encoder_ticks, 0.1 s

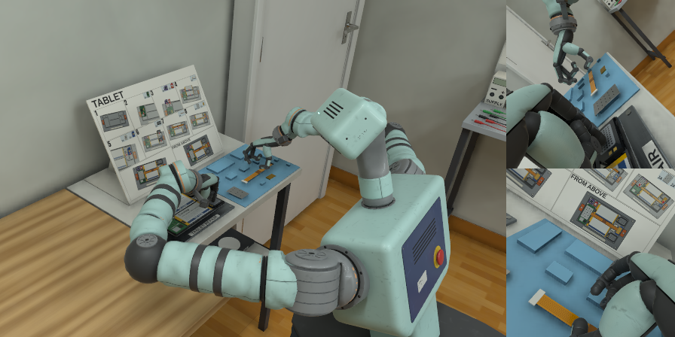R joints 60 81 -30 115 91 -72 76, 591 -249 30, -1 32 -95, 100 1 -1, 19, tips 14 18 91, 14 61 92, 5 37 62. L joints 96 51 -68 93 -77 47 131, 579 -30 27, 3 -32 -95, -8 94 -32, 0, tips 18 -37 67, 15 -40 104, 5 -37 62. Torso joints 82. Base. Camera -104 866 814, 46 -73 -52, -81 -58 10
2735,2969,1710,3358,3085,1227,2917,19,14,18,91,14,61,92,5,37,62,3140,2625,1277,3103,1172,2581,3541,0,18,-37,67,15,-40,104,5,-37,62,82,0,0,2048

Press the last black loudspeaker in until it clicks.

2694,2984,1725,3340,3081,1270,2865,19,14,18,91,14,61,92,5,37,61,3128,2621,1275,3099,1171,2574,3533,0,18,-37,67,15,-40,104,5,-36,62,82,0,0,2048
